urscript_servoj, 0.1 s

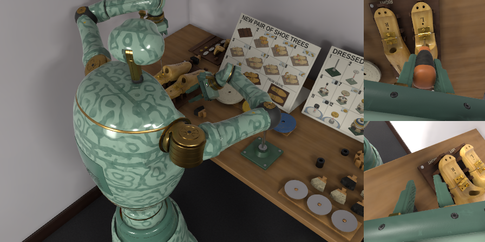R joints 89 12 -93 86 -71 71 -132, 376 116 961, -51 60 -62, 31 80 51, 33. L joints 132 72 -107 115 148 -123 71, 411 361 1083, 0 0 -100, 25 97 0, 29. Torso joints 298. Base. Camera -345 -805 1982, 41 57 -71, 77 -63 -6
servoj([1.5490, 0.2065, -1.6180, 1.5074, -1.2326, 1.2307, -2.3016]) # right
rq_move(179) # right
servoj([2.3008, 1.2629, -1.8600, 2.0058, 2.5790, -2.1514, 1.2378]) # left
rq_move(188) # left
set_torso([0.298])
set_base([0.000, 0.000, 0.0000])

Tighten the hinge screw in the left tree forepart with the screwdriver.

servoj([1.5490, 0.2062, -1.6179, 1.5062, -1.2322, 1.2317, -2.3027]) # right
servoj([2.2120, 1.2722, -1.7596, 2.0079, 2.5868, -2.1895, 0.7368]) # left
rq_move(211) # left
set_base([0.000, 0.000, 0.0001])
